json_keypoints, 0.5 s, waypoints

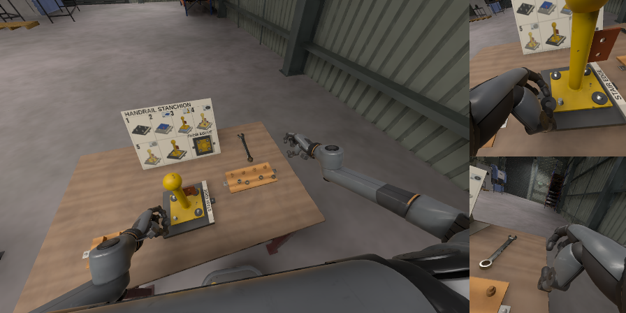R 606 -334 969, 38 37 -85, 92 -10 37, 20, tips 17 21 107, 26 72 109, 6 44 75, -13 40 66. L 348 218 917, 13 -42 -90, -91 -40 5, 13, tips 17 -25 108, 26 -65 110, 6 -45 63, -14 -43 57. Base. Camera 126 -10 1525, 63 -9 -77, -14 -99 0
{"right": {"points": [560.2, -377.9, 1071.1, 587.4, -331.8, 961.9, 624.4, -335.9, 976.7], "thumb": [16.9, 21.0, 107.4], "index": [26.2, 71.6, 109.1], "middle": [5.6, 43.6, 74.6], "ring": [-13.1, 40.3, 66.3]}, "left": {"points": [332.3, 268.0, 1024.9, 332.7, 211.0, 917.9, 363.3, 224.4, 916.1], "thumb": [16.5, -25.3, 107.9], "index": [25.6, -65.4, 109.9], "middle": [5.6, -45.0, 63.2], "ring": [-13.5, -42.6, 56.6]}, "base": [0.0, 0.0, 0.000]}

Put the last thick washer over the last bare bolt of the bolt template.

{"right": {"points": [560.3, -378.3, 1071.0, 587.4, -332.1, 961.8, 624.6, -336.3, 976.7], "thumb": [16.9, 21.1, 107.3], "index": [25.7, 72.1, 109.5], "middle": [5.6, 43.6, 74.3], "ring": [-13.3, 40.3, 65.9]}, "left": {"points": [345.8, 267.1, 1019.7, 352.1, 213.7, 912.0, 370.6, 221.8, 910.9], "thumb": [17.8, -30.1, 105.5], "index": [24.6, -57.5, 106.2], "middle": [5.6, -45.2, 63.4], "ring": [-13.3, -41.8, 57.2]}}
